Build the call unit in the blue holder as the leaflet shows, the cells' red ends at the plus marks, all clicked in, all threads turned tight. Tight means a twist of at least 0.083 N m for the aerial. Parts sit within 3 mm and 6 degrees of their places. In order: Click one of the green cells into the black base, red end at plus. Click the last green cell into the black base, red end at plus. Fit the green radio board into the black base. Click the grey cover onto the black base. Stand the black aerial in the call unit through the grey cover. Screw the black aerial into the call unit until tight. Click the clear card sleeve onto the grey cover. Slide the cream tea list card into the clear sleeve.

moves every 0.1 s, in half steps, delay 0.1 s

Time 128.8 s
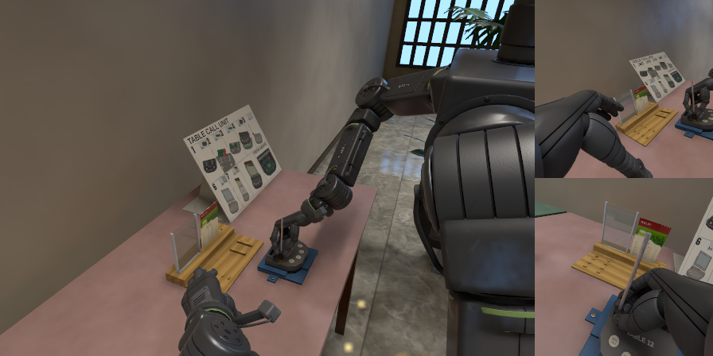C528 R510639417479590462413500549006t512531604i519550605m505549606r492536547l482535542e576556473 L482609353523578558558536427081t513510603i518411604m503411605r489410602l476412586e546599273

R505502497500548500500
hold
hold
R503502498500502500500
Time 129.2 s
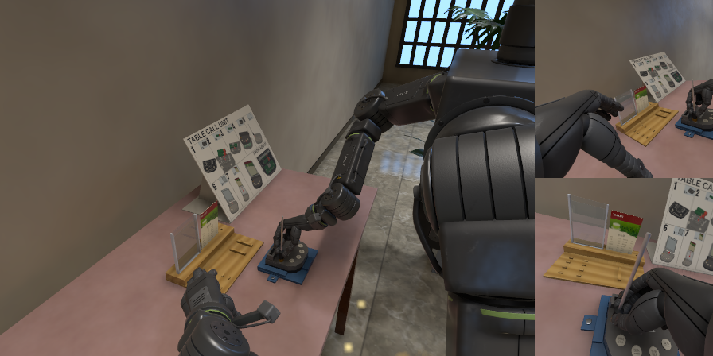C528 R510639417469590469429500571006t512531604i519550605m505549606r492536547l482535542e575563470 L482609353523578558558536427081t513510603i518411604m503411605r489410602l476412586e546599273

hold
hold
Rt502511496i499495498m499493497
R501500497t501504499i500498499m500498499
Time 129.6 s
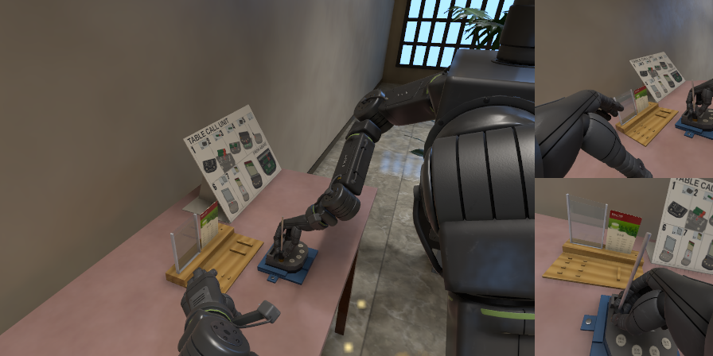C528 R510639417469590469430500571006t512531604i519550605m505549606r492536547l482535542e575563469 L482609353523578558558536427081t513510603i518411604m503411605r489410602l476412586e546599273

Rt500499500i500501500m500501500
Rt500499500i500501500m500502500
Rt500498500i500502500m500502500
Rt500498500i500502500m500503500
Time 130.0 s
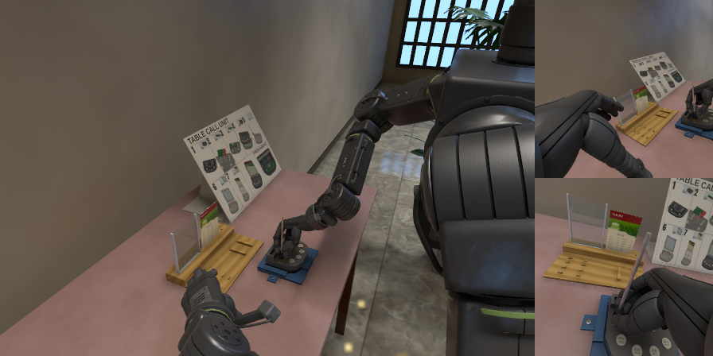C528 R510639417469590469430500571009t512529605i520551605m505551606r492536547l482535542e575563469 L482609353523579558558536427081t513510603i518411604m503411605r489410602l476412586e546599273

Rt500496500i500503500m500504500
Rt500497500i500502500
Rt500497500i500501500r500498502l500499501
Rr500499505l500498504
